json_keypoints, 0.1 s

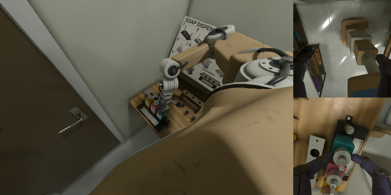R 254 -334 992, 0 0 -100, -26 97 0, 33, tips 0 -25 146, 0 25 146. L 332 230 1363, -18 0 -98, 0 -100 0, 126, tips 0 75 146, 0 -74 147. Base. Head -40 55. Camera 70 -48 1583, 44 -37 -82, -64 -77 0
{"right": {"points": [254.4, -333.7, 1111.8, 260.8, -359.7, 991.8, 247.2, -308.1, 991.8], "thumb": [0.0, -25.4, 145.5], "index": [0.0, 24.7, 146.2]}, "left": {"points": [353.8, 229.5, 1481.5, 332.2, 156.5, 1363.4, 332.0, 302.6, 1363.5], "thumb": [0.0, 74.6, 146.0], "index": [0.0, -74.0, 146.6]}, "base": [0.0, 0.0, 0.000], "head": [-0.697, 0.959]}

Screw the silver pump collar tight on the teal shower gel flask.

{"right": {"points": [254.0, -334.0, 1111.7, 272.9, -353.9, 991.6, 234.2, -314.4, 991.7], "thumb": [0.0, -26.5, 145.5], "index": [0.0, 25.3, 146.2]}, "left": {"points": [353.9, 229.6, 1481.5, 332.2, 156.6, 1363.5, 332.1, 302.7, 1363.5]}}
